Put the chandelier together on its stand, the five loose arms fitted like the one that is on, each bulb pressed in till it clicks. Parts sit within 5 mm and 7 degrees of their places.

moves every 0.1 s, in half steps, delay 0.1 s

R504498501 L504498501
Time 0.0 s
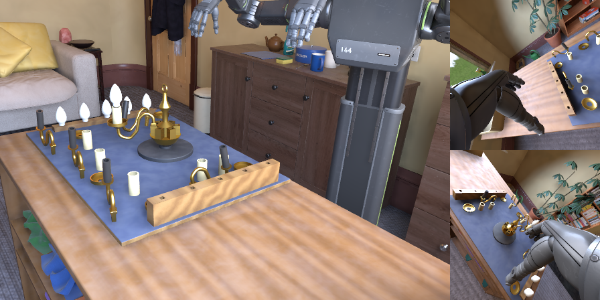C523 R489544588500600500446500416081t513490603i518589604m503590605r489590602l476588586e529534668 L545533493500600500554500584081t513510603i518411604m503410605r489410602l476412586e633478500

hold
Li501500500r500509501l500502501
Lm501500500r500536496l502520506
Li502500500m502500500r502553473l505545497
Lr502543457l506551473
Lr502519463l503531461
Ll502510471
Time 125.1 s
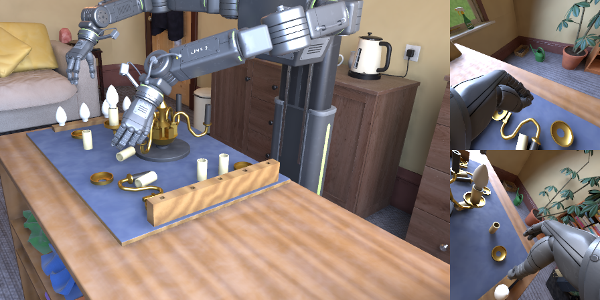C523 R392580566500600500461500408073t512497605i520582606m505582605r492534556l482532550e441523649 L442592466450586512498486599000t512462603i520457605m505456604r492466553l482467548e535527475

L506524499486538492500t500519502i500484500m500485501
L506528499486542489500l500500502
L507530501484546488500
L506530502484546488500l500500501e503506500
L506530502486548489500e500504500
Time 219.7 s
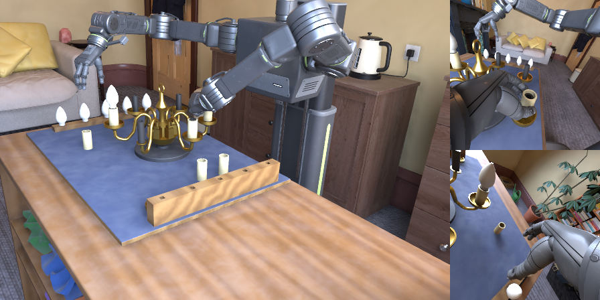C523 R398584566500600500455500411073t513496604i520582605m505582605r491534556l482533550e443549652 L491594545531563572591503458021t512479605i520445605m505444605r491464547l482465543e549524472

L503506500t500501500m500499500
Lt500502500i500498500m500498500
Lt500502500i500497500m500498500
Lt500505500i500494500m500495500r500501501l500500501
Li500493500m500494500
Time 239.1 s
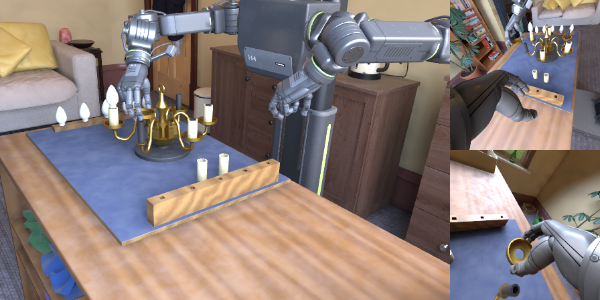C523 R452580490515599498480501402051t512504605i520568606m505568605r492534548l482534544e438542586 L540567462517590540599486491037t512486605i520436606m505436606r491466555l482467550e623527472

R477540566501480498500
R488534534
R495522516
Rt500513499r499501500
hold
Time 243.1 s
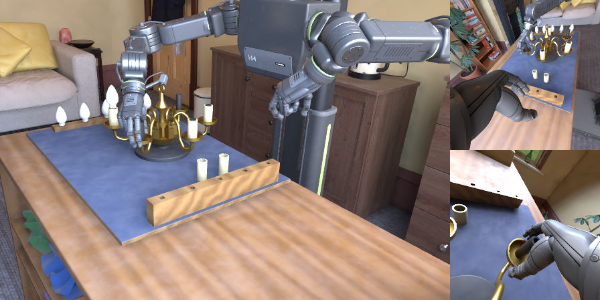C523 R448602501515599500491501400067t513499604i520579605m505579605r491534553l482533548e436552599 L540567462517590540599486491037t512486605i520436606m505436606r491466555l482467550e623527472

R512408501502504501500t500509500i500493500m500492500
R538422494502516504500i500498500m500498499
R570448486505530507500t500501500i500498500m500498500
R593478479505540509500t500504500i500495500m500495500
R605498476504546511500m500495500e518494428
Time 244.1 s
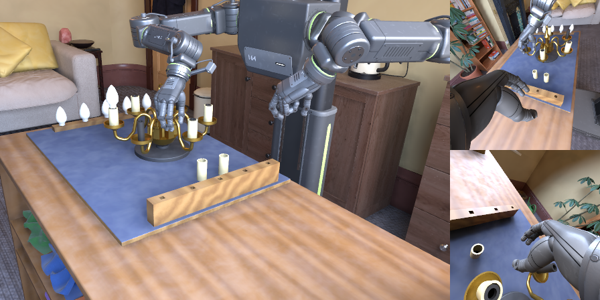C523 R474590495506600500454503411040t513514604i520566605m505567605r492534555l482533550e441543580 L540567462517590540599486491037t512486605i520436606m505436606r491466555l482467550e622527472

R583576481501540508500i500501500m500501500e579462386
R557578489499530507500i500501500e565474414 Le498504499
R535566494499518504500e550480440
R516546500e530492468 Le498508499
R506522502
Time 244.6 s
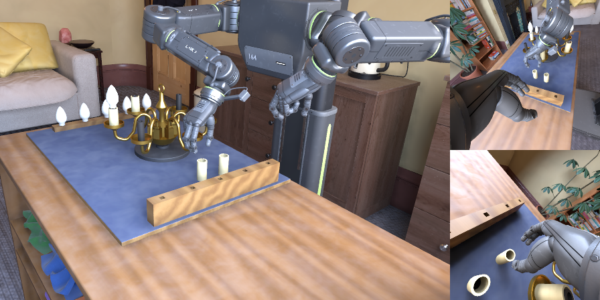C523 R489604491500600500433500426041t513513604i520567605m505567605r492534556l482533550e453536561 L540568462517590540599486491037t512486605i520436606m505436606r491466555l482467550e622527471

R500506503500502500500
hold
R500500503
hold
hold
hold
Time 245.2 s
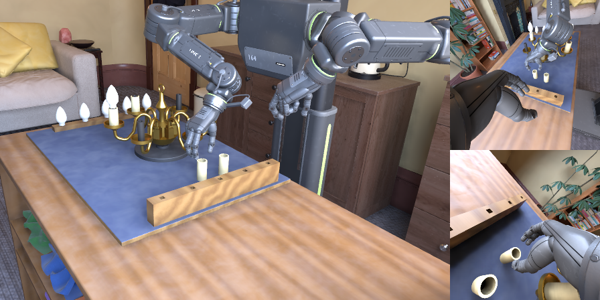C523 R490607491500600500432500427042t513512604i520567605m505567605r492534556l482533550e455535559 L540568462517590540599486491037t512486605i520436606m505436606r491466555l482467550e622527471

R500516503e507496491
R500534503t500503500i500497500m500497500e514498485 Le500498500
R500546503t500505500i500495500m500495500e515504484
R500546503t500505500i500495500m500495500 Le500494500
R500534503t500504500i500495500m500495500
Rt500504500i500495500m500495500
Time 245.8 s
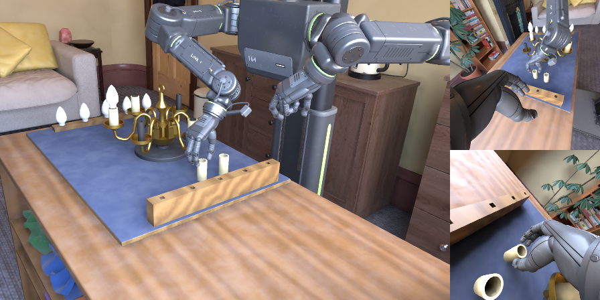C523 R490613491500600500432500427033t513516604i520562605m505563605r492534556l482533550e457536557 L540568462517590540599486491037t512486605i520436606m505436606r491466555l482467550e622528472

Rt500504500i500495500m500495500
Rt500504500i500495500m500495500
Rt500504500i500495500m500495500
R500498503t499500500m500495500
Rt500504499i500498499m500499499r500500499l501500499
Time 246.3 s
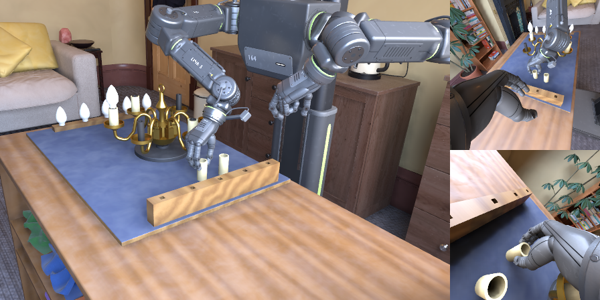C523 R490615491500600500432500427023t513520605i520556606m505556605r492534556l482533550e458536556 L540568462517590540599486491037t512486605i520436606m505436606r491466555l482467550e622527471

Rt501510498i499497499m500498499r500500498l501500498
Rt501515496i499496498m500497498r500500497
Rt501513497m500495498l500500498
R500496503t501512497i499493498m500493498r500500498l500500498
R500480503r500500498
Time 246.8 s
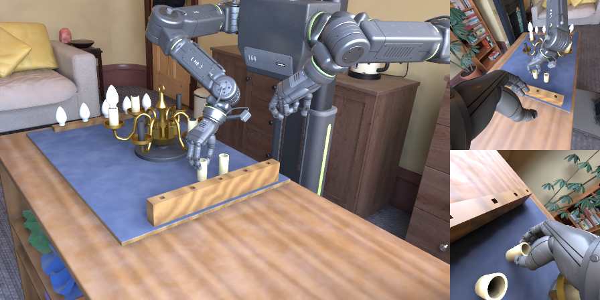C523 R490615491500600500432500427021t513522604i520555605m505556605r492534553l482533548e458536556 L540568462517590540599486491037t512486605i520436606m505436606r491466555l482467550e622527471

R496458505500498500500r500500498l501500498
R478430508500492500500
R457408512500486500500r500500498l500500498
R438392517502478501500
R423386521502472501500
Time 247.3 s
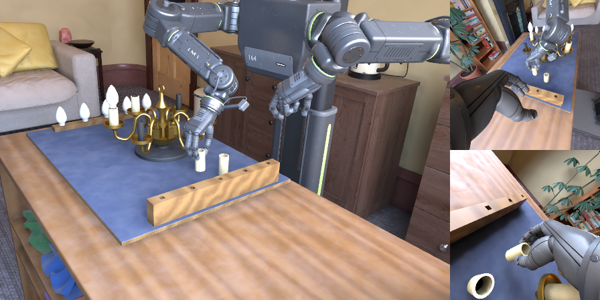C523 R487606492500600500434500425020t513522604i520555605m505555605r492534551l483533546e454531560 L540568462517590540599486491037t512486605i520436606m505436606r491466555l482467550e622527471

R412384525500470500500r500501498l500501498e446426592
R403388526501468498500e451432599
R397396528501464498500e456440605
R388408529501462498500
R383424530500462500500r500501499l500501499
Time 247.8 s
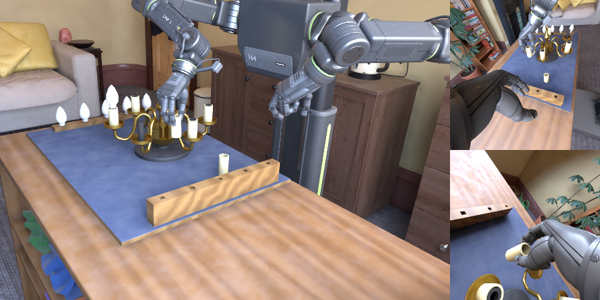C523 R470585496500600501451501413020t513522604i520555605m505555605r492535548l482534543e444517578 L540568462517590540599486491037t512486605i520436606m505436606r491466555l482467550e622527472

R384444531500462500500
R408480527500470500500
R437510519500480500500
R469520511
hold
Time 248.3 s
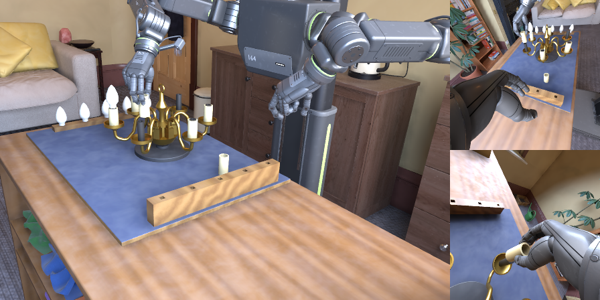C523 R450576501500600502472502404020t513522604i520555605m505555605r492535547l482535542e438515594 L540567462517590540599486491037t512486605i520436606m505436606r491466555l482467550e623527472

hold
hold
hold
R499504504499500504500
R500508503499500507500
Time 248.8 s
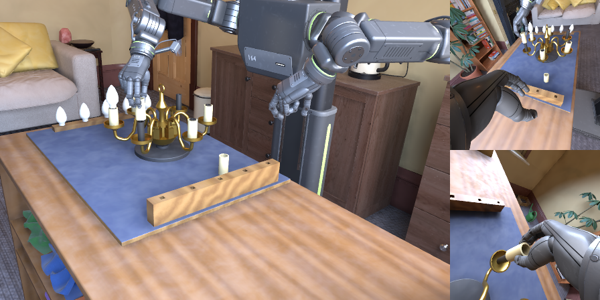C523 R448578501500600502474502404020t513522604i520555605m505555605r492535547l482535542e437516595 L540567462517590540599486491037t512486605i520436606m505436606r491466555l482467550e623527472

R502512504
R502514504
R502514504
R500514503e501500496
hold
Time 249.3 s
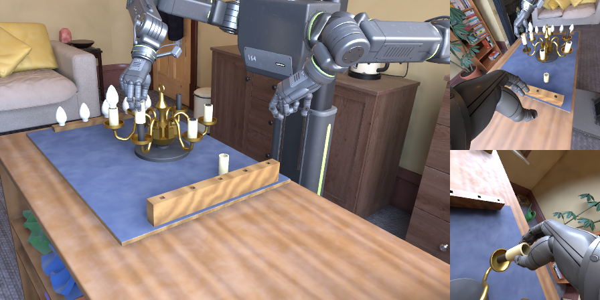C523 R448580501497600502473501404020t513522604i520555605m505555605r492535547l482535542e437517594 L540567462517590540599486491037t512486605i520436606m505436606r491466555l482467550e623527472

R500504503
hold
hold
R500516503
R500532503
R501550506
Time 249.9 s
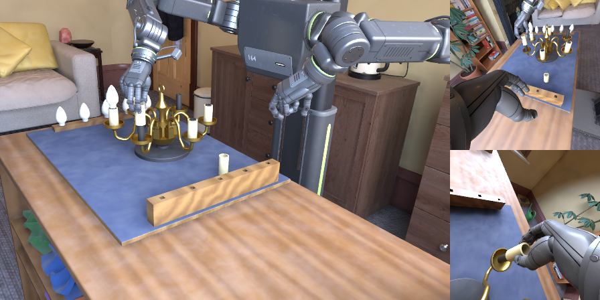C523 R448582501497600502474501404020t513522604i520555605m505555605r492535547l482535542e437517594 L540567462517590540599486491037t512486605i520436606m505436606r491466555l482467550e623527472

R501558506
R501552506
R502544504500500500500t501509498i500496499m500495498
R502528504t500503500i500499500m500498500
R500516503t500499500i500501500m500501500
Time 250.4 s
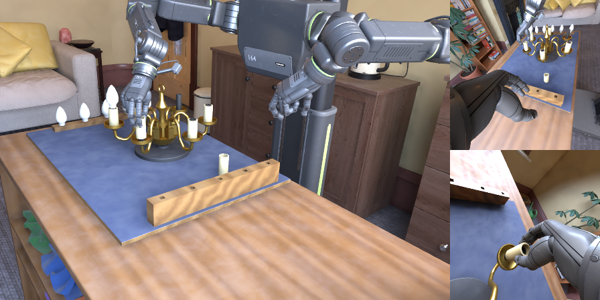C523 R448592502497600502474501404020t513522604i520555605m505555605r492535547l482535542e436523592 L540567462517590540599486491037t512486605i520436606m505436606r491466555l482467550e623527472

Rt500499500i500501500
Rt500499500i500502500m500502500
Rt500498500i500503500m500503500
Rt500495500i500506500m500507500r500500501l500499501
Rt500495500i500506500r500498503l501498502
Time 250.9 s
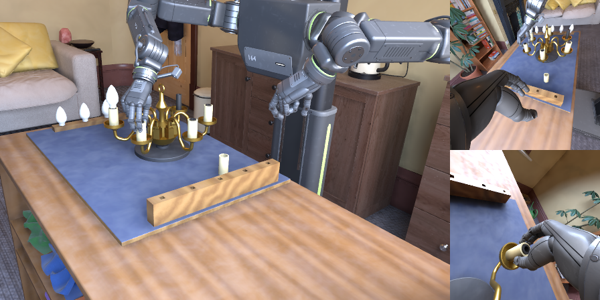C523 R448594502497600502474501404026t513519605i520557605m506558606r492535547l482535542e436524592 L540567462517590540599486491037t512486605i520436606m505436606r491466555l482467550e623527472

R500498503i500505500r500499505l500499503
Rl500499503
Rr500500502l500499505
R500496503r500500502
R500478503
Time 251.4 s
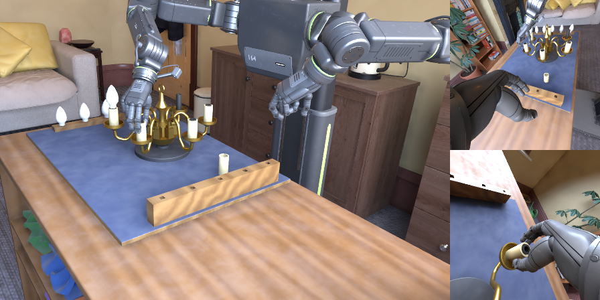C523 R448594502497600502474501404036t513515605i520564605m506564606r492534552l482533546e436524592 L540568462517590540599486491037t512486605i520436606m505436606r491466555l482467550e623527472

R504460501t500498500i500502500m500502500r500500502
R526452490t500497500m500503500e509468489
R553454478500502500500t500498500i500502500r500500502l501500501
R581478465498506499500
R603504456498508499500
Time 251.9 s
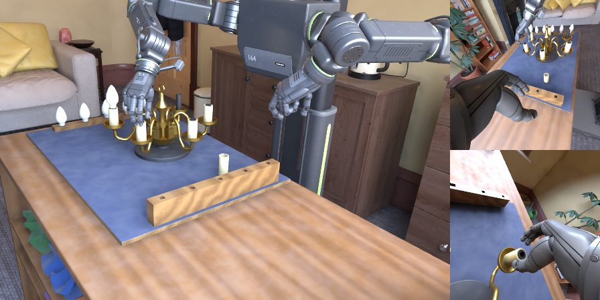C523 R451588500497600502473501404041t513512605i520566605m506566606r492534555l482532550e437520591 L540567462517590540599486491037t512486605i520436606m505436606r491466555l482467550e623527472

R616526456498508499500
R625536463497508498500e538520413
R629540482497508498500
R632540500497508498500
R631540521497508498500
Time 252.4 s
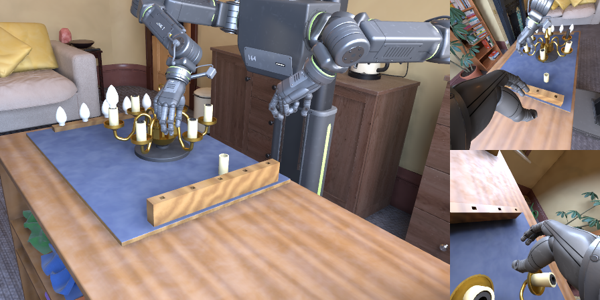C523 R473592492498600502468501405041t513512605i520566605m506567606r492534555l483532550e444522575 L540568462517590540599486491037t512486605i520436606m505436606r491466555l482467550e622527472

R628538534497508498500e538530441
R619542543497508498500
R606546543498508499500
R577550535
R548548523
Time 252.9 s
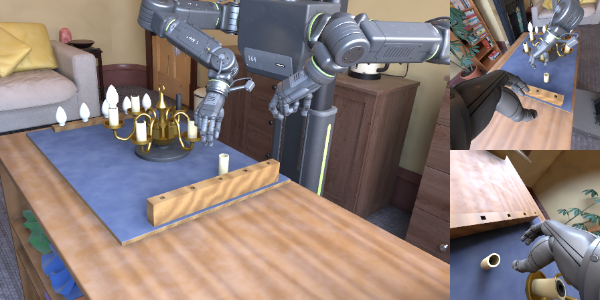C523 R498600498499600500462500407041t513512605i520566605m506567606r492534555l483532550e451529564 L540568462517590540599486491037t512486605i520436606m505436606r491466555l482467550e622528472

R525534514
hold
R503506505
hold
hold
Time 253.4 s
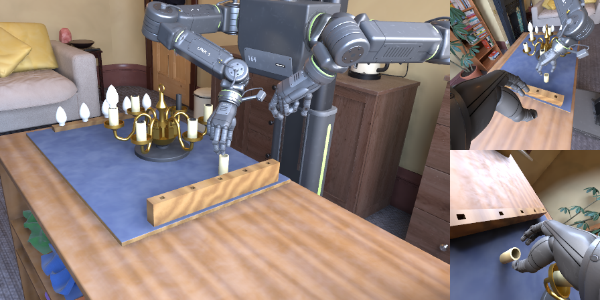C523 R504607500499600500461500408041t513512605i520566605m506567606r492534555l483532550e454534560 L540567462517590540599486491037t512486605i520436606m505436606r491466555l482467550e622528471

hold
hold
hold
R499500502
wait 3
R500518503
R500534503t500504500i500497500m500496500e508522493
R500546503t500506500i500495500m500494500e508528493
R500546503i500495500m500494500e507528495
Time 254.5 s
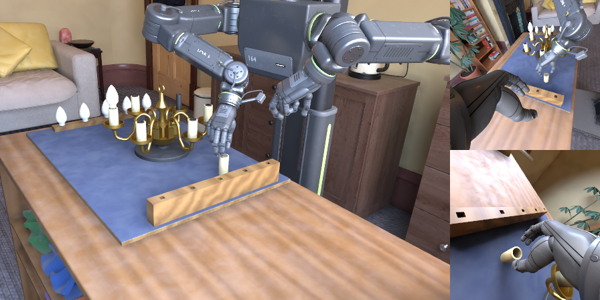C523 R504609500499600500461500408040t513513605i520566605m506566606r492534555l483532550e454536560 L540567462517590540599486491037t512486605i520436606m505436606r491466555l482467550e622528471

R500534503498500499500t500505500i500495500m500494500e505522497
Rt500505500i500495500m500494500
Rt500505500i500495500m500494500
Rt500505500i500495500m500494500
Rt500500499i500495500m500498499
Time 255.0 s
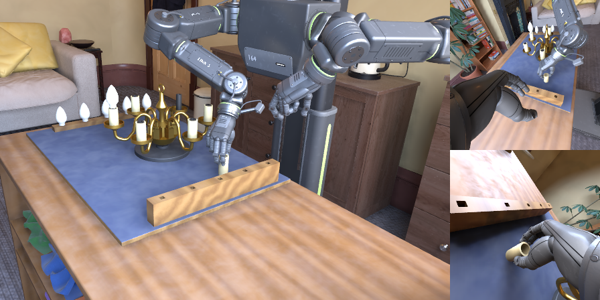C523 R504615500500600500461500408023t513521605i520557605m506556606r492534555l483532550e455539559 L540568462517590540599486491037t512486605i520436606m505436606r491466555l482467550e622527471

Rt500503499i499499500m500497499
Rt500509498i499498499m500496498r500500499l500500499
Rt501514497i499497499m499495498r500500497l500500498
Rt501514496i499495498m499494497
Ri499494498m500493497l501500498
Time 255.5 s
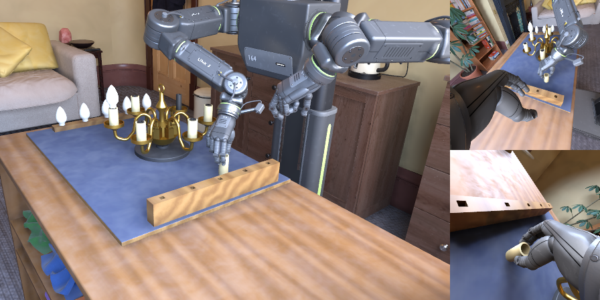C523 R504615500500600500461500408021t513522605i520556605m505555606r492534554l482533549e455539559 L540568462517590540599486491037t512486605i520436606m505436606r491466555l482467550e622527471

R500496503t501512497r500500498l501500498
R500480503m500493498r500500498
R498458506500498500500
R491430518500490500500r500500498l500500498
R482408536500478500500e463424544
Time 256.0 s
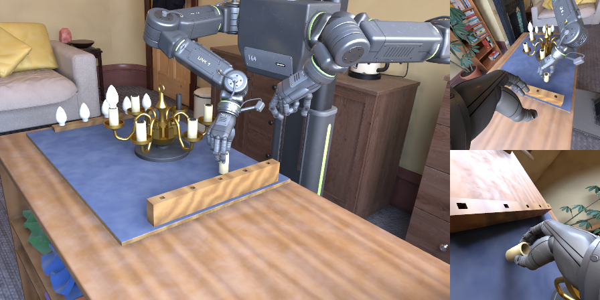C523 R504613500500600500462500408020t513522604i520556605m505554605r492534551l483533547e454538560 L540568462517590540599486491037t512486605i520436606m505436606r491466555l482467550e622527471

R471392556500468500500
R466386570498460499500t500513497r499500498l500501498
R460390580500454500500
R458400586500450500500
R455414589500450500500e457422642
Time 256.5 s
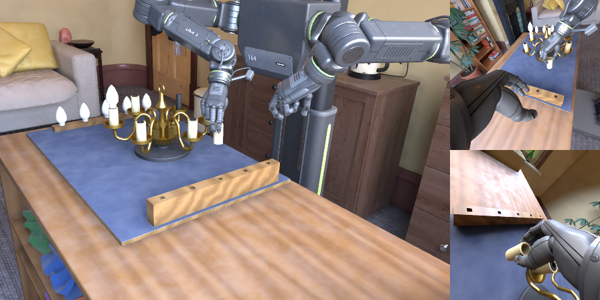C523 R499594510500600499481499402020t513522604i520555605m505554606r492534548l482533544e445522574 L540567462517590540599486491037t512486605i520436606m505436606r491466555l482467550e622527471

R454428591500448500500r500501499l500501499e467434649
R453444593500448500500e476450651
R453458595499448502500e486460651
R452468597497450500500
R450476596498450499500r500501500l500501500e501492651
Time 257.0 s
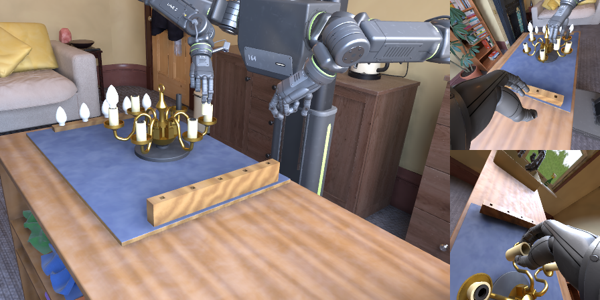C523 R489580528499600499516500401020t513522605i520555605m505554606r492535547l482534543e437510603 L540567462517590540599486491037t512486605i520436606m505436606r491466555l482467550e622527472

R452478594498450499500e505524646
R452480594500450500500
R453482595500448500500
R452482597500448500500
R452482597498446499500
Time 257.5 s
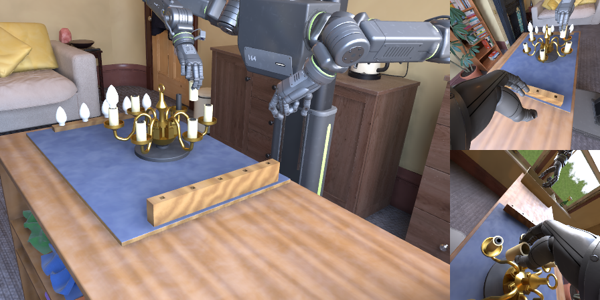C523 R479576546499600498548499412020t513522605i520555605m505554606r492536547l482535543e438513632 L540567462517590540599486491037t512486605i520436606m505436606r491466555l482467550e622527471

R455484597498448499500
R454490594498448499500
R458498589500452500500
R467516568500462500500
R479532547500474500500
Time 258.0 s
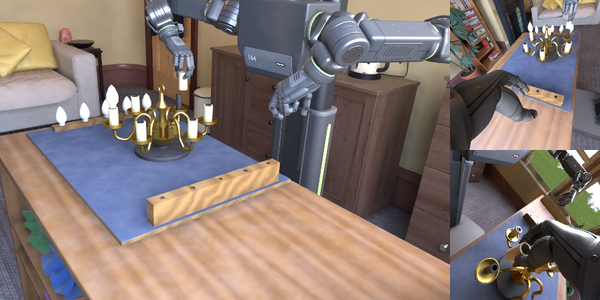C523 R470573564499600497575498434020t512522605i520555605m505554606r492536547l482535543e444526653 L540567462517590540599486491037t512486605i520436606m505436606r491466555l482467550e622527471

R487530526
hold
hold
R500502503
R502500501502500501500
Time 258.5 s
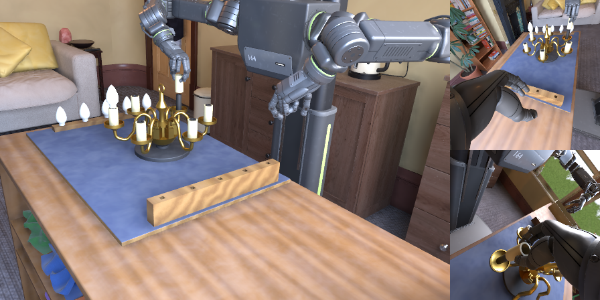C523 R467578570500600496582498442020t512522605i520555605m505554606r492536547l482535543e446529656 L540567462517590540599486491037t512486605i520436606m505436606r491466555l482467550e622527471

R502500501
hold
hold
R502504501497500500500
R502508501496500502500
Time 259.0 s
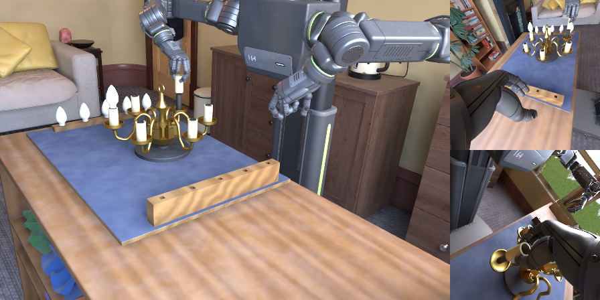C523 R467578570499600497582499442020t512522605i520555605m505554606r492536547l482535543e446529656 L540567462517590540599486491037t512486605i520436606m505436606r491466555l482467550e622527471

R500512503
R500514503
R500516503499500502500
R502514501
hold
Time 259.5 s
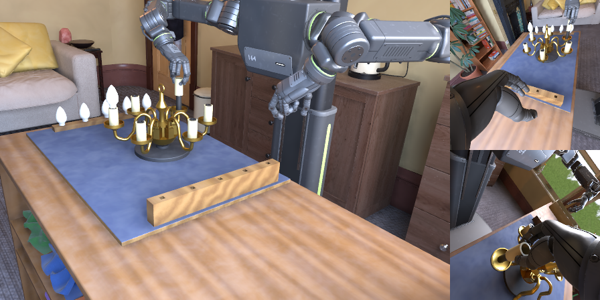C523 R467581570499600495582499442020t512522605i520555605m505554606r492536547l482535543e446530656 L540567462517590540599486491037t512486605i520436606m505436606r491466555l482467550e622527471

R502504501
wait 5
R503500502
hold
hold
hold
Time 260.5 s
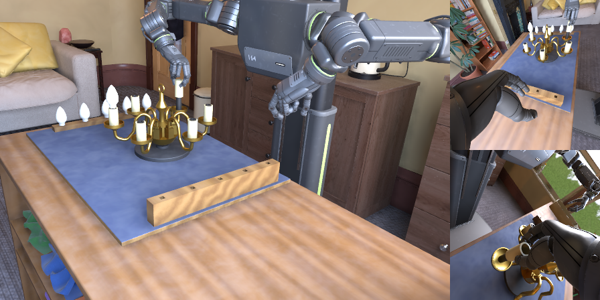C523 R467582570498600495582499442020t512522605i520555605m505554606r492536547l482535543e446530656 L540567462517590540599486491037t512486605i520436606m505436606r491466555l482467550e622527471

R502516501
R502532501
R500550500
R501556498
R500552500
